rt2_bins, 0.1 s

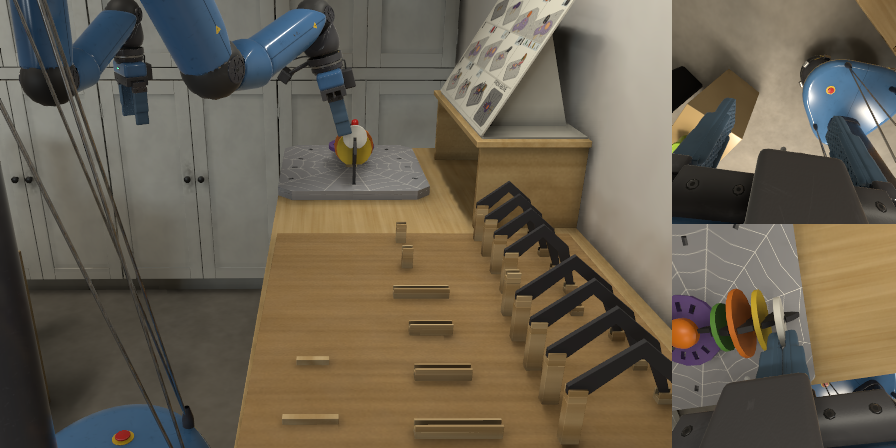R 568 -6 145, 22 -14 -96, -53 -85 0, 5. L 270 420 126, 0 1 -100, 0 -100 -1, 94. Base. Camera -154 -1081 470, 51 77 -38, 84 -55 1

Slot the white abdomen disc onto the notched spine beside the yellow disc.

0 128 128 126 128 128 128 255 128 128 128 128 128 128 0 128 128 128
